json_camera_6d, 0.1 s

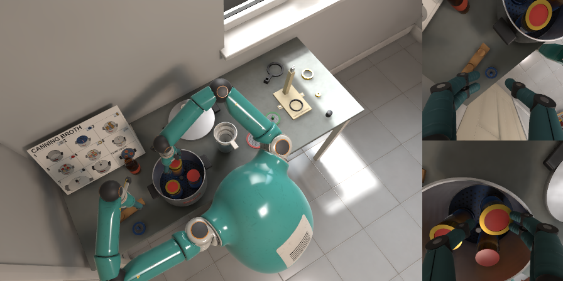R -171 104 1382, 6 38 92, 35 -87 34, 60, tips 0 -40 146, 12 37 148, -12 37 148. L -319 259 1219, 5 39 92, 96 23 -15, 43, tips 0 31 145, 12 -30 146, -12 -30 146. Base. Camera 1424, -5 -40 -92
{"right": {"position": [-0.171, 0.104, 1.382], "rotation": [-0.934, -0.303, 0.188, 0.351, -0.872, 0.340], "gripper": 0.060, "thumb": [0.000, -0.040, 0.146], "index": [0.012, 0.037, 0.148], "middle": [-0.012, 0.037, 0.148]}, "left": {"position": [-0.319, 0.259, 1.219], "rotation": [0.273, -0.889, 0.367, 0.961, 0.233, -0.152], "gripper": 0.043, "thumb": [0.000, 0.031, 0.145], "index": [0.012, -0.030, 0.146], "middle": [-0.012, -0.030, 0.146]}, "base": [0.000, 0.000, 0.000]}

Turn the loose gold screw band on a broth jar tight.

{"right": {"position": [-0.172, 0.089, 1.355], "rotation": [-0.930, -0.314, 0.191, 0.364, -0.860, 0.358], "gripper": 0.096, "thumb": [0.000, -0.054, 0.145], "index": [0.012, 0.061, 0.146], "middle": [-0.012, 0.054, 0.148]}, "left": {"position": [-0.319, 0.258, 1.220], "rotation": [0.273, -0.889, 0.367, 0.961, 0.232, -0.152], "gripper": 0.044, "thumb": [0.000, 0.031, 0.145], "index": [0.012, -0.030, 0.146], "middle": [-0.012, -0.030, 0.146]}, "base": [0.000, 0.000, 0.000]}
